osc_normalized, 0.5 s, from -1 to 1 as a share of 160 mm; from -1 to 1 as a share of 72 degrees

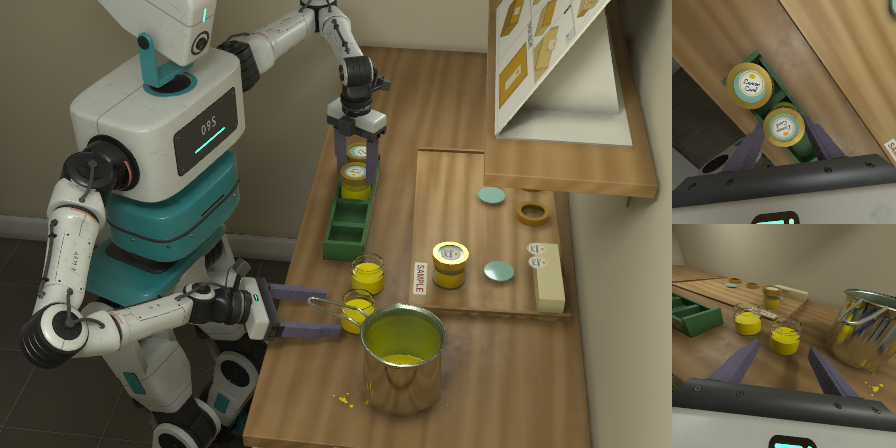R 437 -71 46, 67 65 -34, 70 -72 0, 92. L 293 335 80, 0 0 -100, 99 -16 0, 70. Base. Camera 1087 -1220 1290, -38 69 -61, 88 47 -1

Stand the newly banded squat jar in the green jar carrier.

[0.000, 0.000, 0.000, 0.000, 0.000, 0.000, -0.44, -0.001, 0.000, -0.009, 0.000, 0.000, 0.000, 0.05, 0.000, 0.000, 0.000]
